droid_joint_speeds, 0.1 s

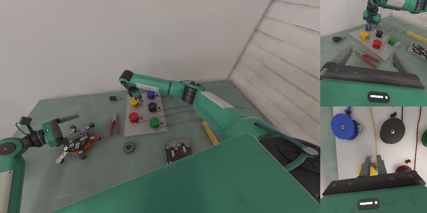R joints 68 12 -74 70 -124 103 140, 677 -77 74, 3 -26 -97, -100 -6 -1, 17. L joints 1 36 7 118 96 -69 131, 510 248 189, 39 -87 -30, -91 -41 1, 110. Torso joints 655. Base. Head -20 50. Camera 127 -26 641, 60 -22 -77, -34 -94 0

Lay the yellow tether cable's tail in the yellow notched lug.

[-0.21, 0.09, -0.02, -0.05, -0.04, -0.25, 0.05, 0.84, 0.00, 0.00, -0.01, 0.01, -0.01, 0.00, 0.01, 0.00, 0.000, 0.000, 0.000, 0.00, 0.00, 0.00]
